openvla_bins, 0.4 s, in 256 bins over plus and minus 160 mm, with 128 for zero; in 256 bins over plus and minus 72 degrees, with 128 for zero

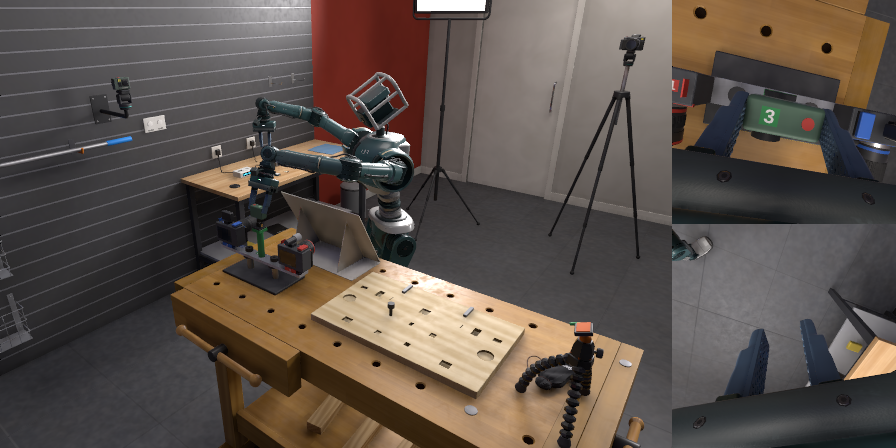R -364 -409 2503, 1 91 41, -100 -3 9, 30. L -294 -59 1826, -24 97 7, -79 -24 56, 62. Base. Camera 969, -1 -92 -40

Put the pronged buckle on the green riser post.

128 128 128 128 128 128 69 128 134 130 129 127 128 120 128 128 128
